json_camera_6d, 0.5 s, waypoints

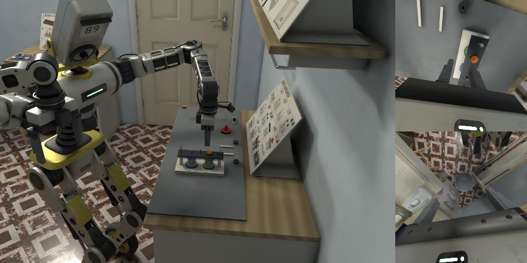R -352 41 840, -2 87 50, 49 -43 76, 110. L 39 33 1262, -2 87 49, -9 49 -87, 37. Base. Camera 1539, 2 -87 -50
{"right": {"position": [-0.352, 0.041, 0.840], "rotation": [-0.873, -0.257, 0.414, 0.487, -0.426, 0.763], "gripper": 0.110}, "left": {"position": [0.039, 0.033, 1.262], "rotation": [0.996, 0.057, -0.069, -0.088, 0.491, -0.867], "gripper": 0.037}, "base": [0.000, 0.000, 0.000]}

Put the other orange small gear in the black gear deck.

{"right": {"position": [-0.352, 0.040, 0.841], "rotation": [-0.873, -0.257, 0.414, 0.487, -0.425, 0.763], "gripper": 0.110}, "left": {"position": [0.000, -0.040, 1.430], "rotation": [0.996, 0.061, -0.067, -0.088, 0.492, -0.866], "gripper": 0.037}, "base": [0.000, 0.000, -0.001]}
